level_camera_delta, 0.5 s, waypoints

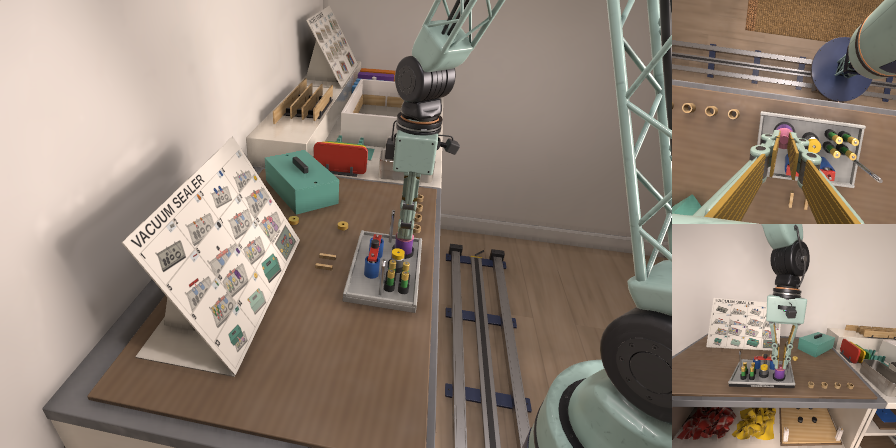R 174 570 868, 0 100 0, -20 0 -98, 16. Base. Camera 674, 1 55 84, 100 -2 0

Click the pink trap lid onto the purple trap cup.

R500517500500499500484 B500500500
